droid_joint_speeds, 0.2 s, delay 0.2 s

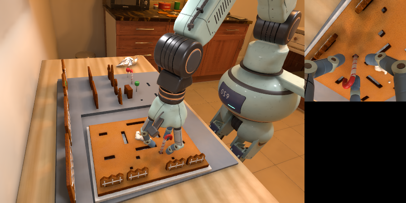R joints -21 44 91 -4 42 100, 506 194 70, -1 -2 -100, 22 -97 1, 39, tips 0 -28 147, 24 13 146, -24 14 146. Torso joints 311. Base. Camera 706 514 447, -36 -75 -55, -92 37 10

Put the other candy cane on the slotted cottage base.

[0.05, -0.28, 0.06, 0.02, 0.22, -0.07, 0.72, 0.000, 0.000, 0.000, 0.000, 0.000, 0.000, 0.000, 0.000, 0.000, 0.000, 0.000, 0.000, 0.00]
